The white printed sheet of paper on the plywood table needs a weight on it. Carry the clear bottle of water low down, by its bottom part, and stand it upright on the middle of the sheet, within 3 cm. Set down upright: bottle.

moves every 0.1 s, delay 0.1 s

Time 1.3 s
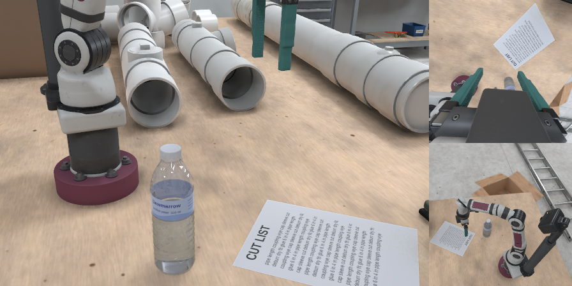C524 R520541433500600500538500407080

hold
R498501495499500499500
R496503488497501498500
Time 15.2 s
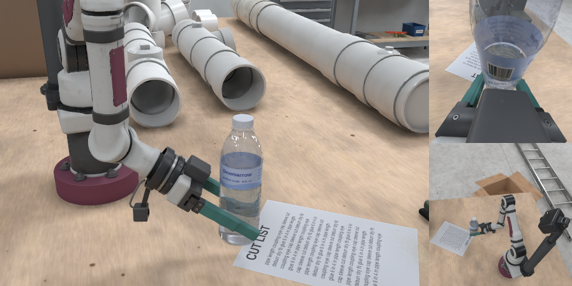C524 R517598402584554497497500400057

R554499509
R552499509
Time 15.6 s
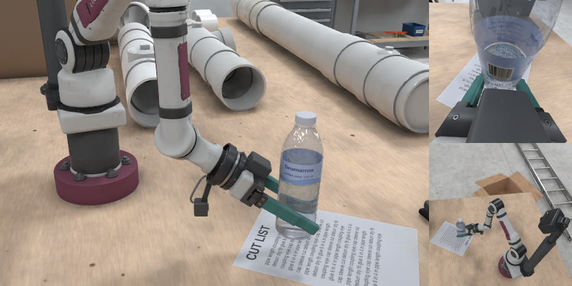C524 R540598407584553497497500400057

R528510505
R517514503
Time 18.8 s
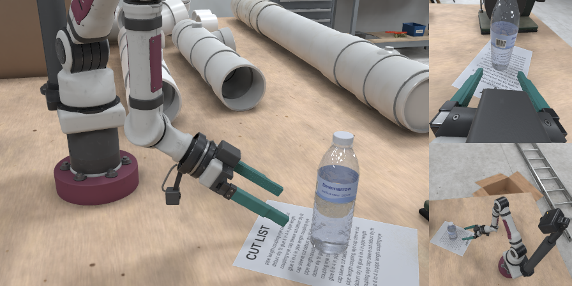C524 R526595410585553497497500400080

hold
hold
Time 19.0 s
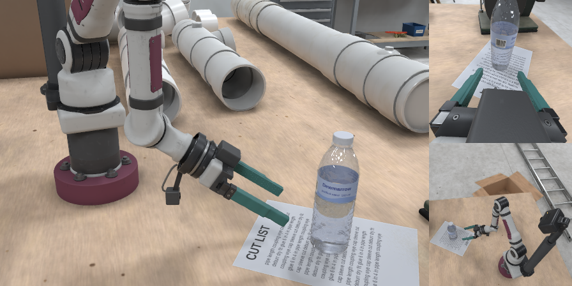C524 R526595410585553497497500400080

hold
hold
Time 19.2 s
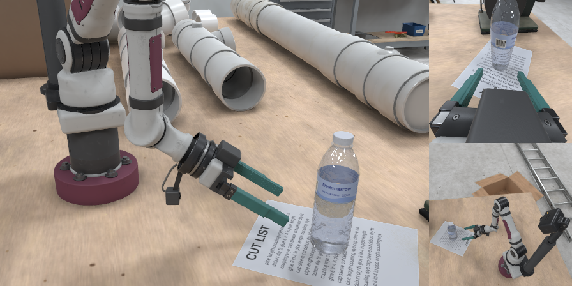C524 R526595410585553497497500400080

done
